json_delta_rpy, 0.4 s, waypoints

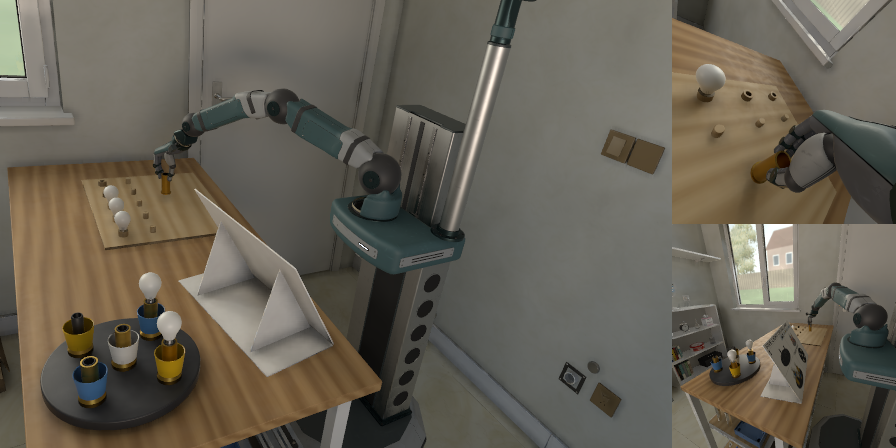R 441 -666 94, 0 0 -100, 48 -88 0, 21, tips 15 27 125, 22 62 126, 4 64 125. Base. Camera 878 967 796, -53 -73 -44, -84 52 14

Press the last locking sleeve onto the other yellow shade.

{"arm": {"position": {"x": 69.9, "y": 138.7, "z": 22.6}, "rotation": {"roll": 0.4, "pitch": 0.1, "yaw": 10.5}, "grip": 0.07, "thumb": {"thumb_x": 1.3, "thumb_y": 13.5, "thumb_z": -3.9}, "index": {"index_x": -0.9, "index_y": -9.9, "index_z": -3.0}, "middle": {"middle_x": 0.3, "middle_y": -4.1, "middle_z": -1.4}}}
